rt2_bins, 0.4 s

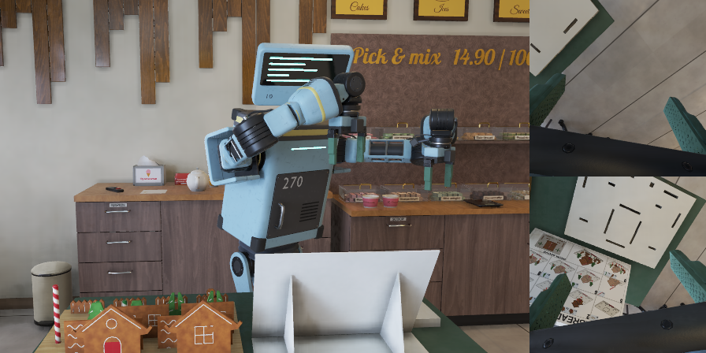R 412 -141 1247, 0 0 -100, 0 100 0, 110. L 496 213 1150, -1 0 -100, 0 100 0, 110. Base. Camera 1322 -1241 1367, -75 65 -12, 66 76 0

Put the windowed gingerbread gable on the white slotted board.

0 128 128 128 128 128 128 0 128 128 128 128 128 128 0 127 128 128
